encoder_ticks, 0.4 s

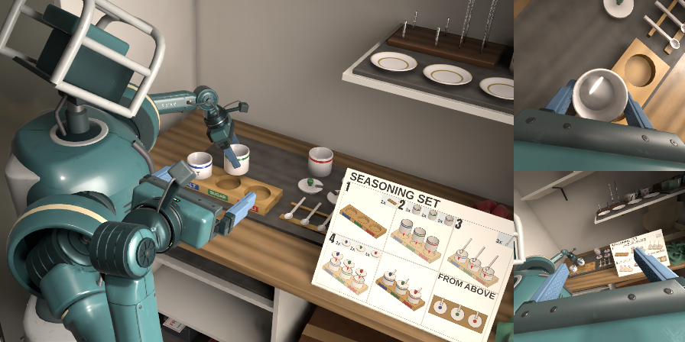R joints 49 48 31 132 -62 89 19, 278 -225 570, 45 88 -15, 88 -47 -11, 110. L joints -46 54 49 95 -102 65 -28, 305 609 101, 45 -3 -89, -6 -100 0, 74. Torso joints 500. Base. Camera 320 -978 1089, 2 84 -55, 100 0 4
2605,2596,2395,3550,1348,3063,2269,110,1527,2667,2601,3129,890,2789,1733,74,500,0,0,2048

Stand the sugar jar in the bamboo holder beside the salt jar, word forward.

2604,2596,2396,3551,1348,3063,2268,110,1521,2696,2586,3085,1046,2903,1298,64,500,0,0,2048
